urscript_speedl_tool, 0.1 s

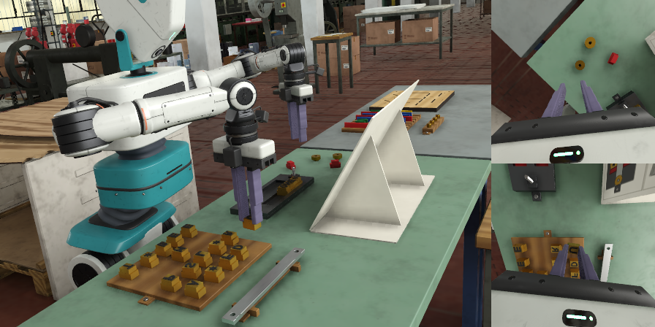R -34 429 1013, 0 100 0, 77 0 -64, 24. L 125 423 1597, 0 100 1, 43 1 -90, 38. Camera 496, -3 30 95, 99 10 0

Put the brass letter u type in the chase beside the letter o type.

speedl(in_tool([0.234, -0.097, -0.014, 0.00, 0.00, -0.15]), a=5) # right
rq_move(225) # right
speedl(in_tool([0.000, 0.000, 0.000, 0.00, 0.00, 0.00]), a=5) # left
rq_move(179) # left
